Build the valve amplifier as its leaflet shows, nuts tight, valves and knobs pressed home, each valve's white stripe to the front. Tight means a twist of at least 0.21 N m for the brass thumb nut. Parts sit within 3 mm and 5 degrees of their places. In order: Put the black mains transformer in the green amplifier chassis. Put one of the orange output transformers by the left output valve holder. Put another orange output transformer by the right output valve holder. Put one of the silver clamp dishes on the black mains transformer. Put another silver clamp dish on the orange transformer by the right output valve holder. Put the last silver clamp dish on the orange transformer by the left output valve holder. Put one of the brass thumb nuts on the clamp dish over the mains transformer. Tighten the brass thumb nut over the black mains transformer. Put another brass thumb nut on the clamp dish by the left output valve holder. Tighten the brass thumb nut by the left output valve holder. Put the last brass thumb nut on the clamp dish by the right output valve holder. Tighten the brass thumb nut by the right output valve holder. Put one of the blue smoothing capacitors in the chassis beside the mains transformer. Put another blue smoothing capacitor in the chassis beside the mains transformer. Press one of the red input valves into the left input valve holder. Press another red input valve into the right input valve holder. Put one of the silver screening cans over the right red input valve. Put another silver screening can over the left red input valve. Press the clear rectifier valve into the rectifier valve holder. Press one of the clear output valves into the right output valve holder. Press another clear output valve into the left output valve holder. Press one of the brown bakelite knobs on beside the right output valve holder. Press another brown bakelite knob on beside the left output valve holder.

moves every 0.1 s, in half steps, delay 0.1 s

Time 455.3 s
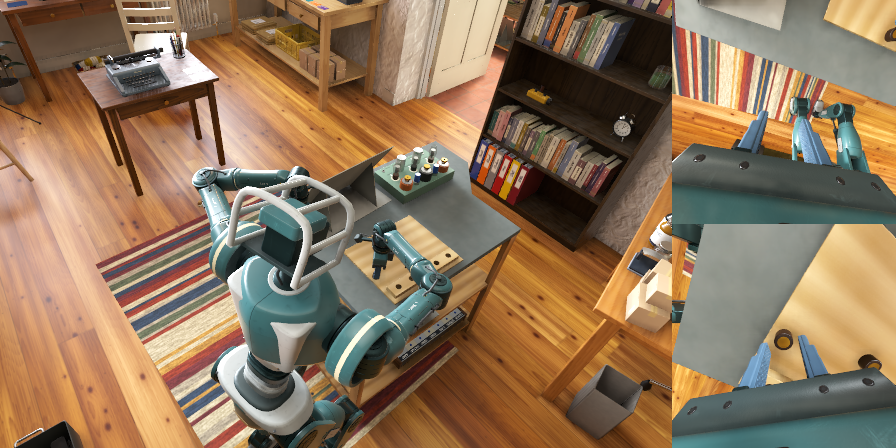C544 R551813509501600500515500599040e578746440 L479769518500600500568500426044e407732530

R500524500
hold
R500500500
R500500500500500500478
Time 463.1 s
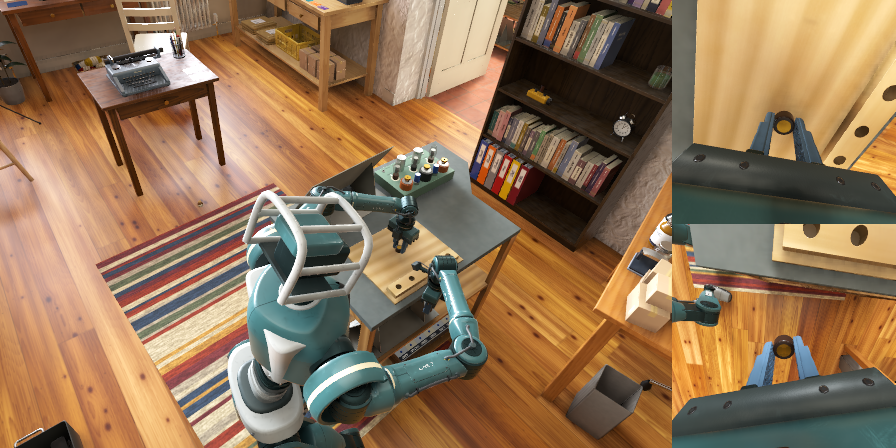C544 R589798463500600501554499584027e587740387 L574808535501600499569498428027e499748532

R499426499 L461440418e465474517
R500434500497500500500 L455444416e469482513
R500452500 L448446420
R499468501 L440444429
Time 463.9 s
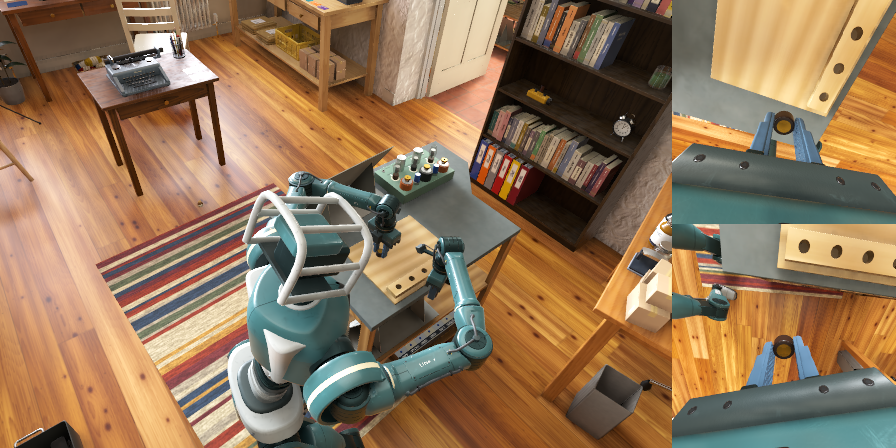C544 R589780463500600500554500584027e587729388 L545781505502600500569499428027e478737539

L412446472
L420450478500500503500
L437462486
L457476491
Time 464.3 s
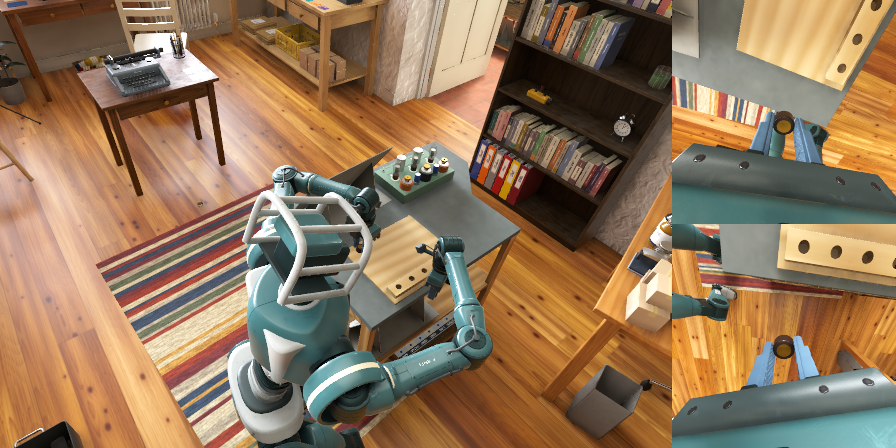C544 R588780463500600500554500584027e587730388 L529771501501600501569500428027e469734540

L478488494
hold
L500500500
hold
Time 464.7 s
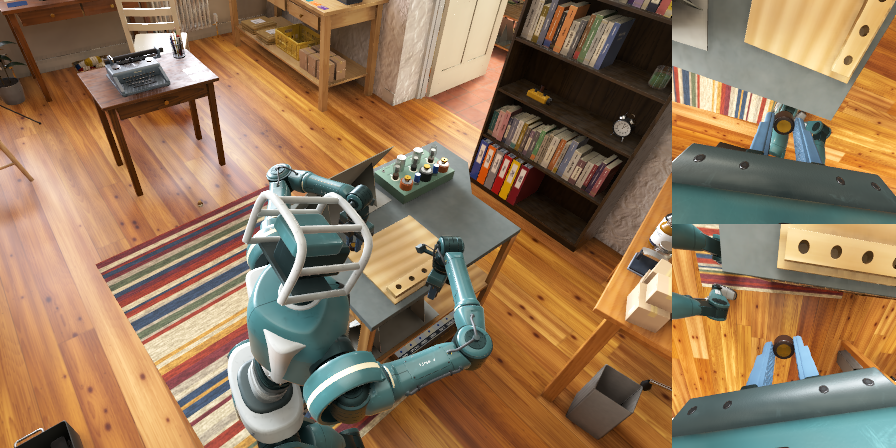C544 R589780463500600500554500584027e587730388 L525769500500600500569500428027e465732540

hold
B498501499
B496503496
B492505491
B489506488
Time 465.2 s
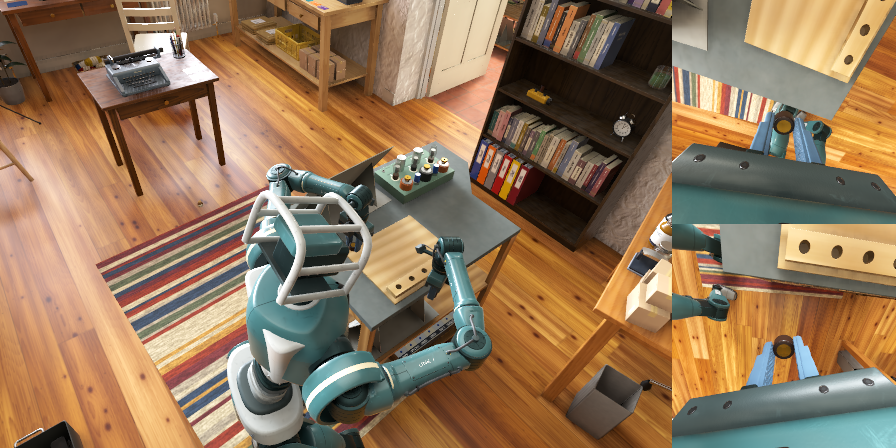C544 R588780462500600500555500584027e585729387 L525769500500600500569500427027e464733541

B486508485
B483510481
B480512478
B477513475
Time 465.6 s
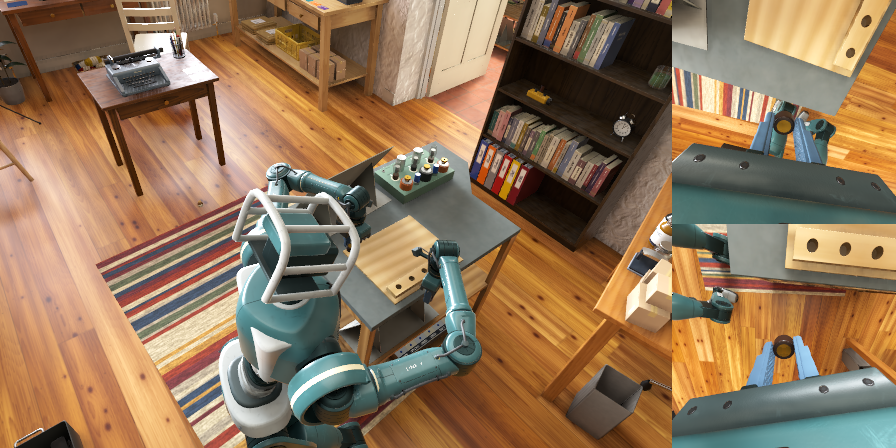C544 R583780457500600500559500581027e575730382 L522769498500600500565500424027e464733542

B474515472
B471517468
B468519465
B466521462
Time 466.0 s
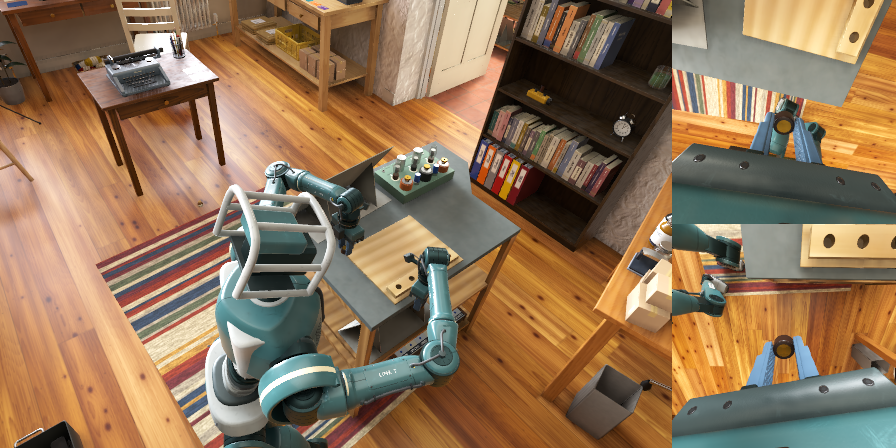C544 R573780449500600500566500575027e558730375 L517769496500600500558500418027e462733545

B463522459
R500500500 B461524456
B458526454
B456527452
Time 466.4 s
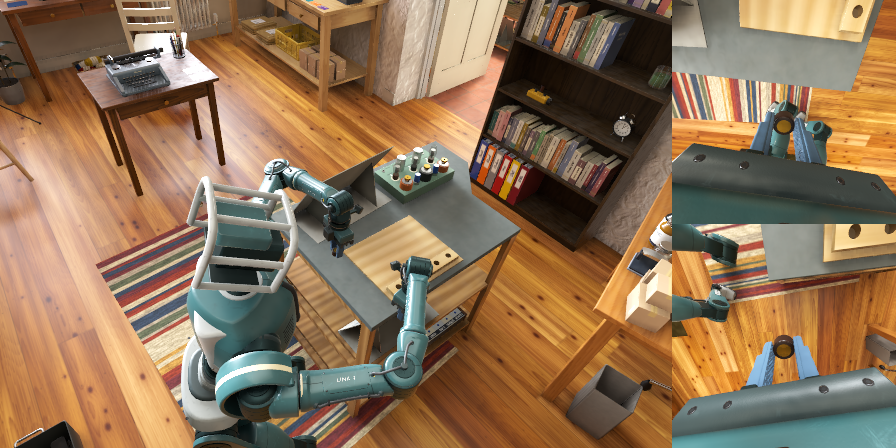C544 R559780440500600500575500566027e534730367 L509769493500600500547500412027e461733549

B454528449
B452530446
B450532444
B448533442
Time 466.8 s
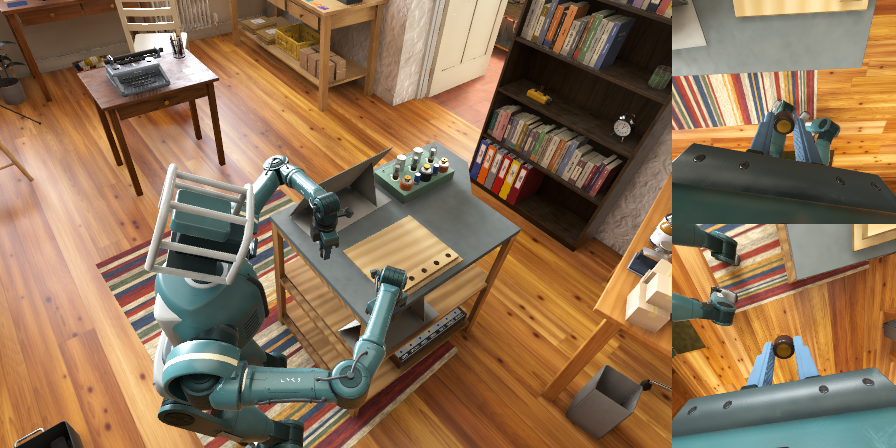C544 R540780430500600500584500554027e503730363 L498769491500600500532500405027e460733554

B446534440
B445535438
B444536436
B442537434
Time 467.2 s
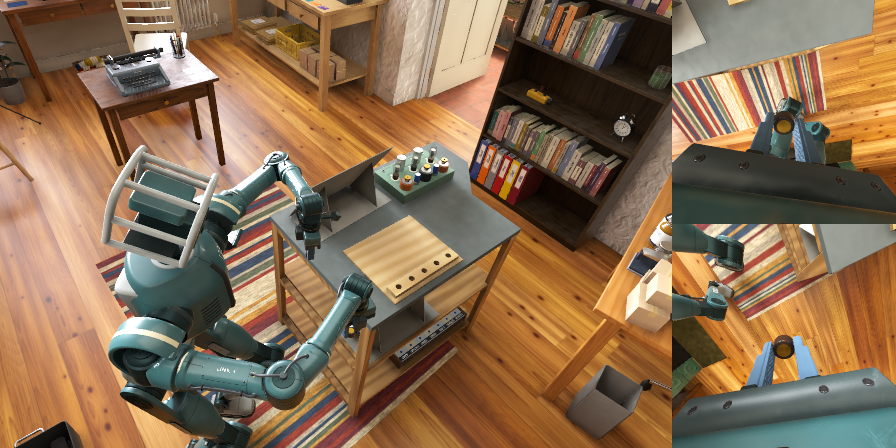C544 R519780424500600500592500539027e476730364 L488769491500600500517500401027e460733558

B440538433
B439539432
B439539431
B438540430
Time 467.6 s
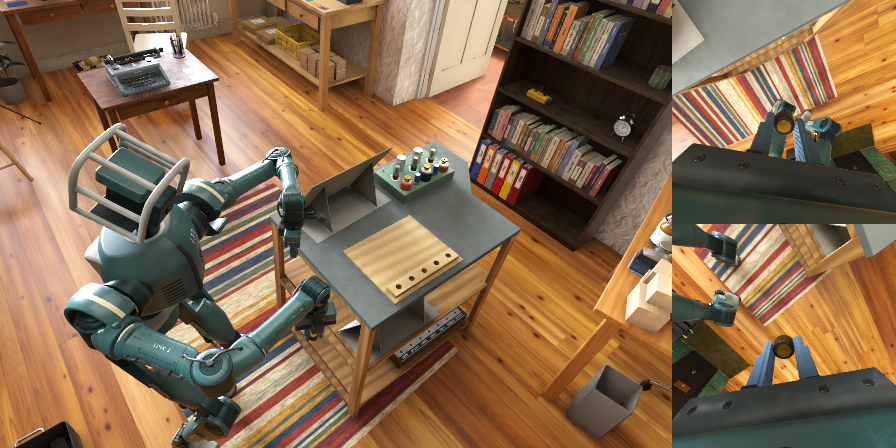C544 R488780422500600500598500517027e427730374 L473769494500600500494500400027e462733566

B437540430
B437541429
B437541428
B436541428
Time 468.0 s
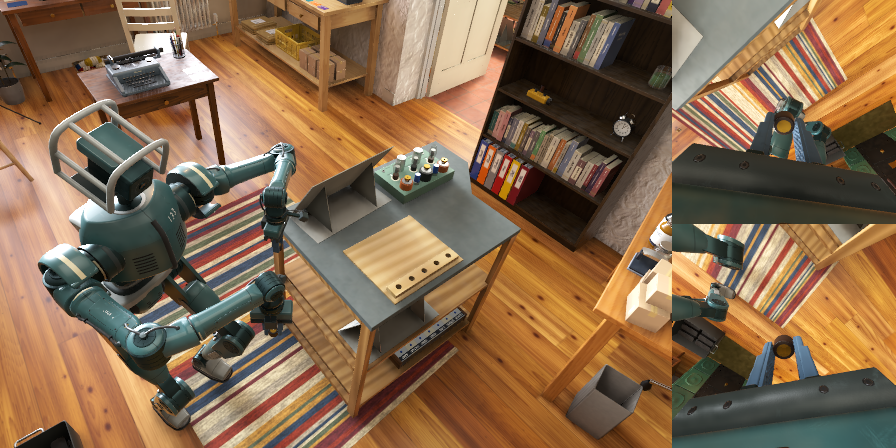C544 R463780425500600500600500499027e399730387 L461769498500600500475500403027e464733571

B436541428
B436541428
B436541428
B437541429
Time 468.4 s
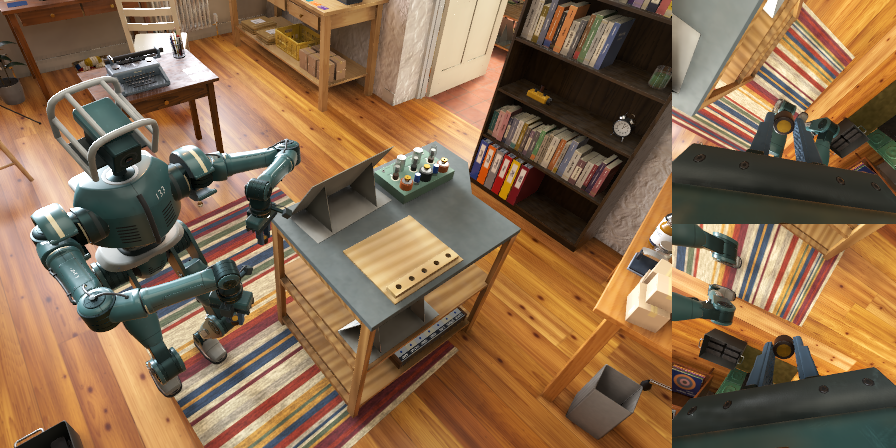C544 R435780434500600500597500477027e364730411 L450769506500600500455500411027e468733577

B437541429
B438540430
B439540431
B440539432
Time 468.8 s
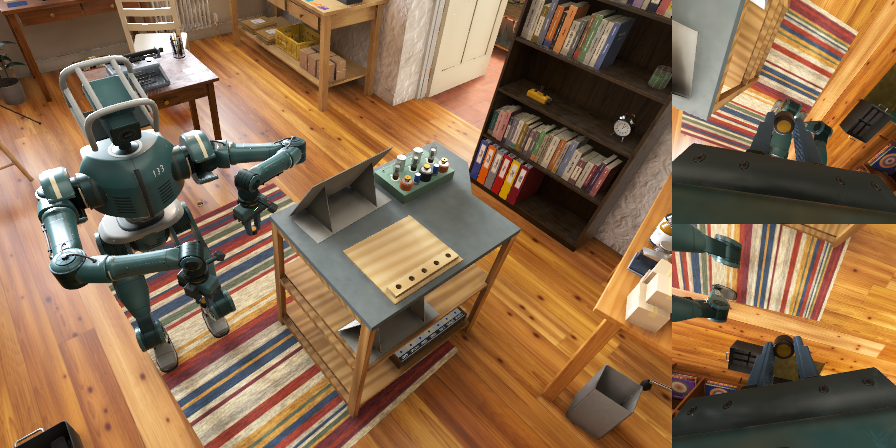C544 R407780452500600500589500454027e330730451 L439769518500600500435500424027e474733583

B440538433
B441537434
B443536436
B445535438
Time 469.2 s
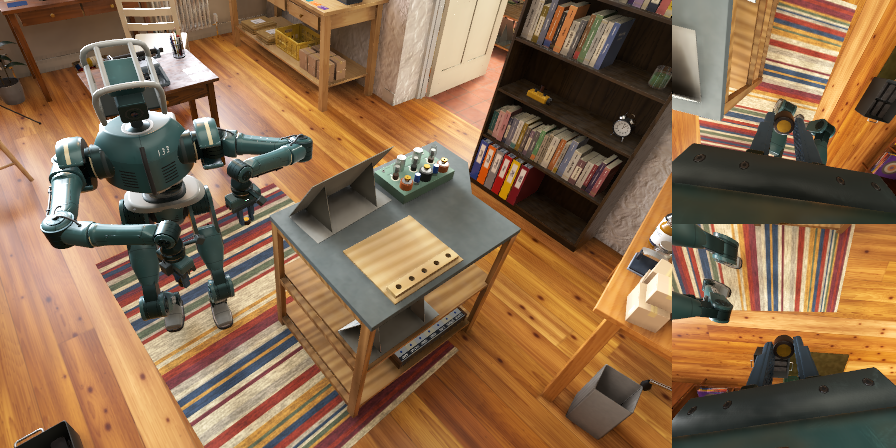C544 R390780469500600500579500439027e316730477 L433769528500600500422500437027e478733585

B446534439
B447533441
B449532444
B452530446
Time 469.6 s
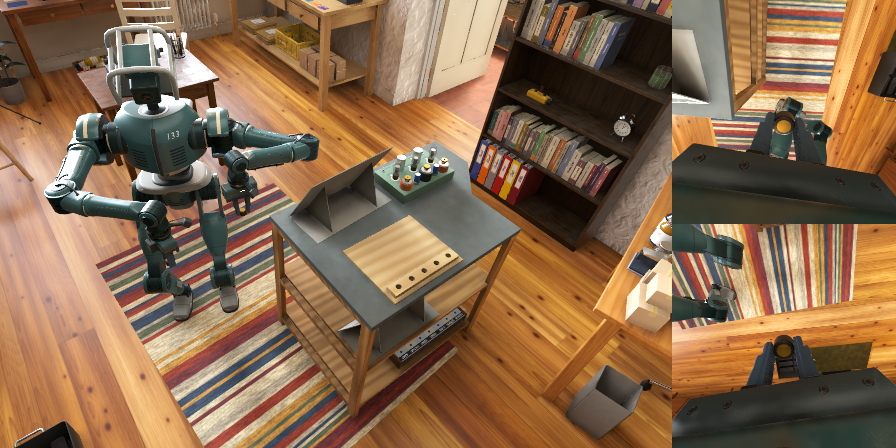C544 R376780489500600500566500425027e304730511 L429769540500600500412500453027e484733587

B454529448
B456527450
B458526453
B460524456
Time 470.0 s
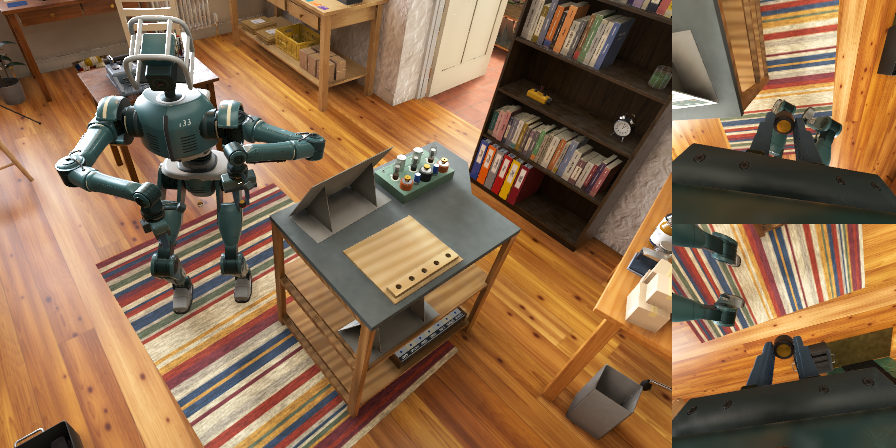C544 R365780511500600500552500415027e299730548 L427769551500600500405500469027e490733588

B462523459
B465521462
B468519465
B471517468
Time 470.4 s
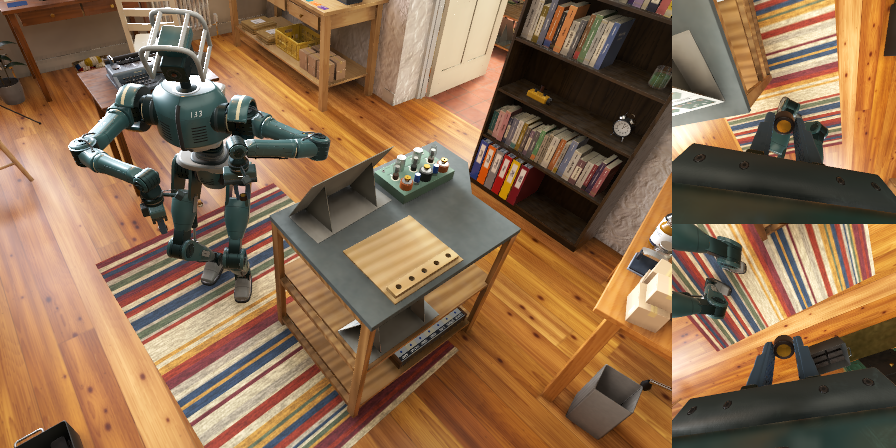C544 R361780525500600500543500410027e299730566 L427769558500600500402500480027e493733588

B474516471
B477514474
B479512477
B482510480
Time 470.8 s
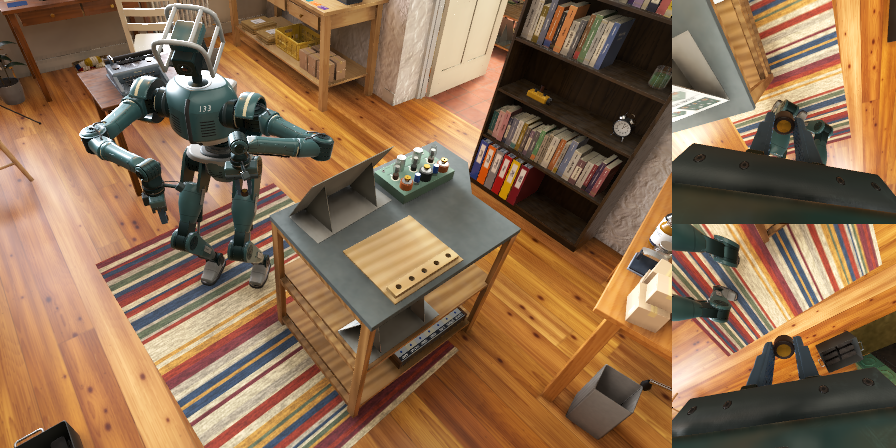C544 R359780538500600500533500406027e301730586 L427769565500600500401500489027e497733588

B485508484
B489506488
B492505491
B495503494
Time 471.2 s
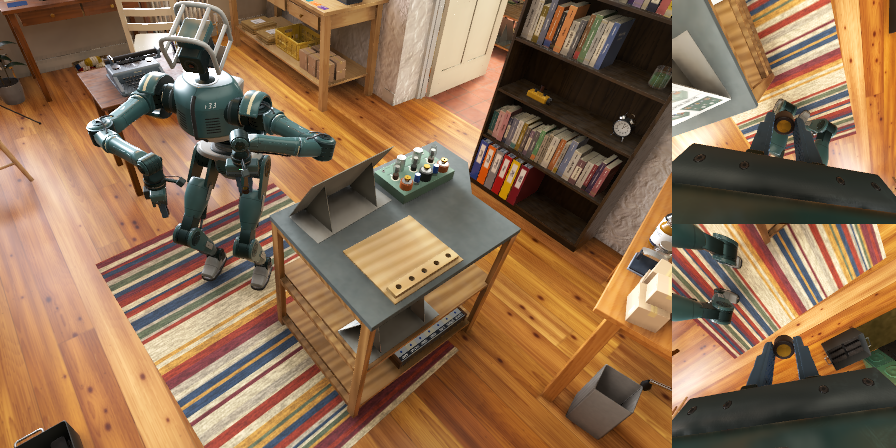C544 R358780543500600500529500404027e302730593 L428769567500600500400500494027e498733588

hold
hold
hold
hold
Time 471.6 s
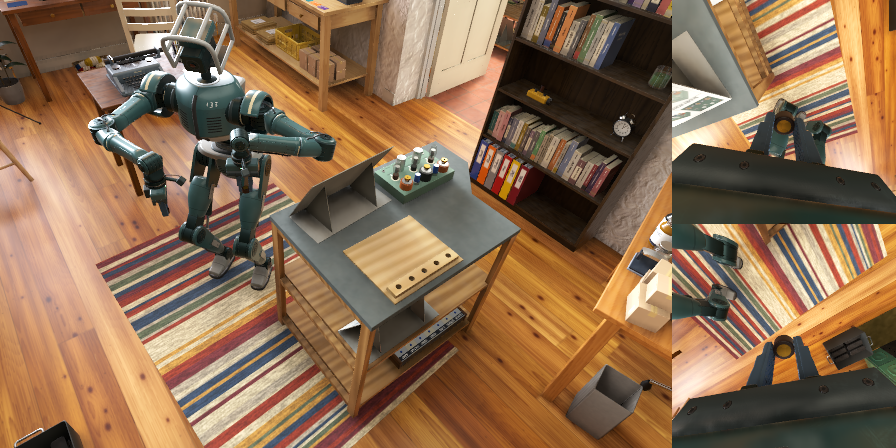C544 R358780545500600500528500404027e302730595 L428769568500600500400500495027e498733587

hold
B499501500
B496502499
B491505498
B486508496
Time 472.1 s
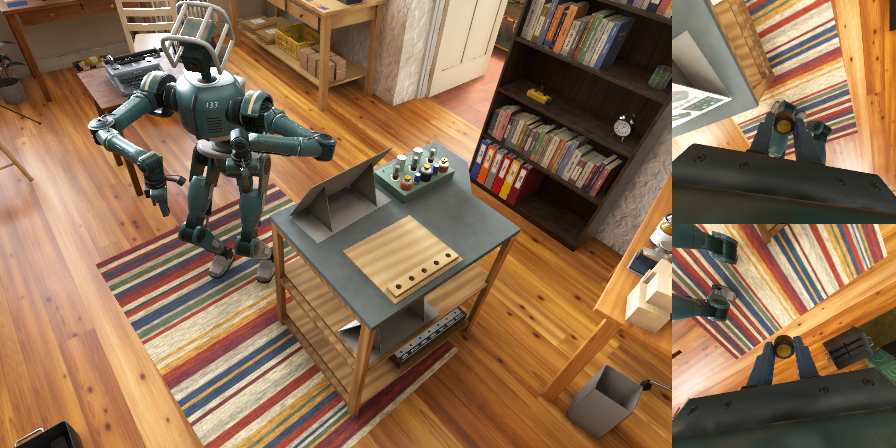C544 R359780545500600500528500404027e304730596 L428769569500600500400500495027e499733588

B481510495
B476512494
B472515493
B468518492
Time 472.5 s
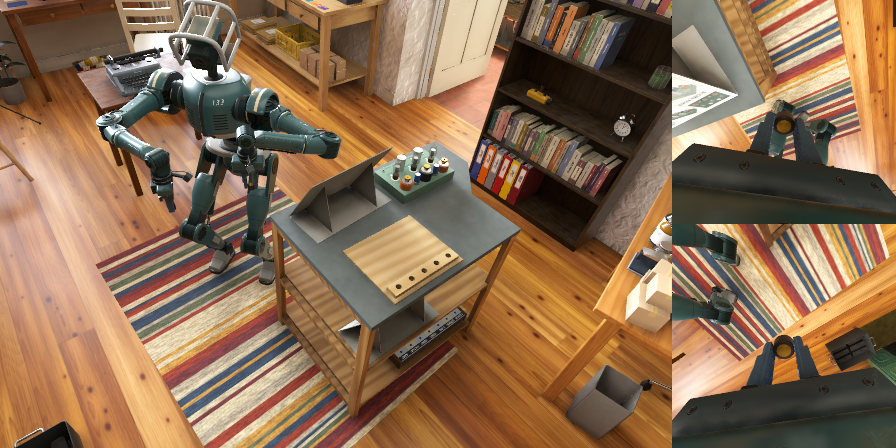C544 R363780552500600500527500404027e308730603 L433769574500600500400500496027e503733593

B464520491
B460522490
B457523489
B454525489
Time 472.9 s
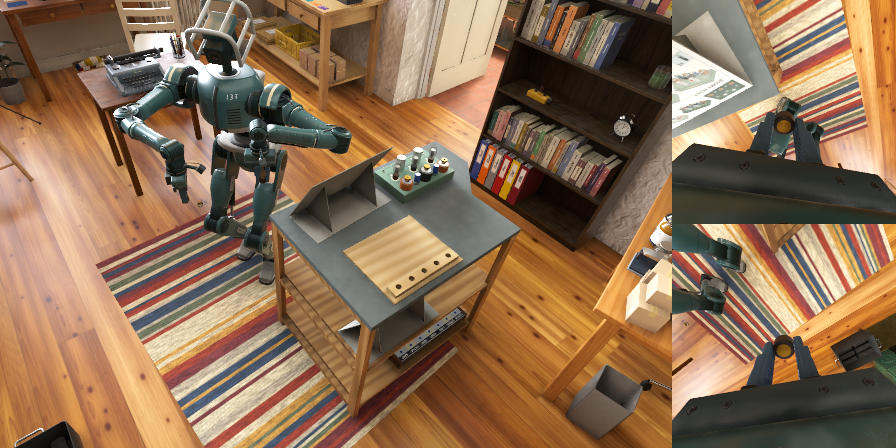C544 R372780565500600500524500403027e319730617 L443769585500600500400500499027e514733602

B450528488
B447530487
B444531486
B442532485
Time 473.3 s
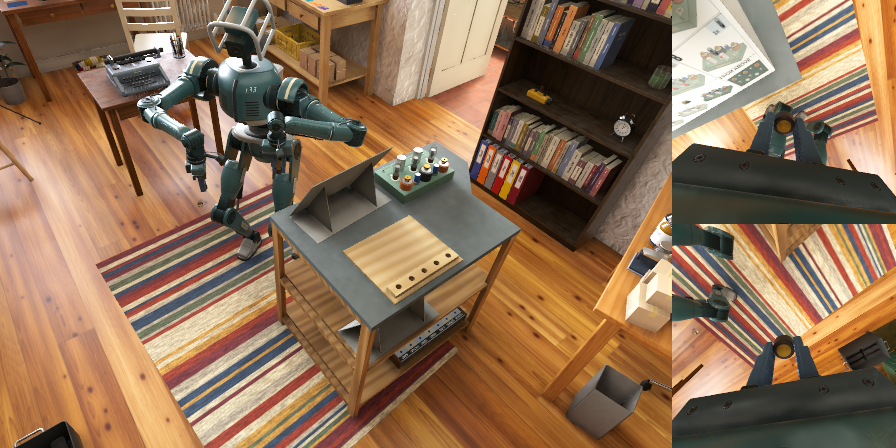C544 R387780583500600500521500402027e335730637 L458769600500600500400500503027e529733614

B440533485
B439534485
B438534485
B436535484
